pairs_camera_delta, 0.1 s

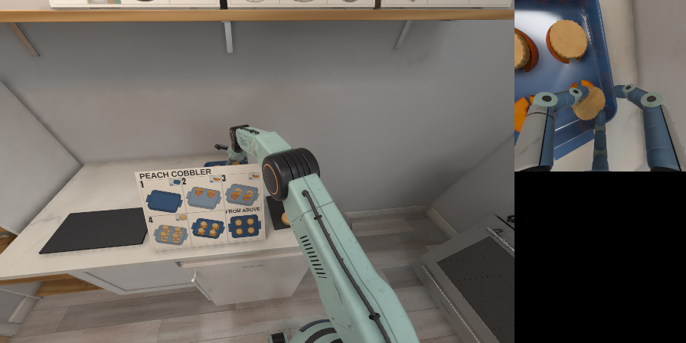R -118 -57 902, -22 34 92, 57 -71 40, 42, tips 0 -28 146, 25 14 146, -25 15 147. Base. Camera 656, 0 -72 -69

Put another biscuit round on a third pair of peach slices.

position x=+1 y=+8 z=+11 rotation rx=+0.0 ry=+0.4 rz=+0.3 grip=-1 thumb thumb_x=+0 thumb_y=+1 thumb_z=+0 index index_x=+0 index_y=+0 index_z=+0 middle middle_x=+1 middle_y=-1 middle_z=-1 | base forward=+0 left=+0 turn_left=+0.0
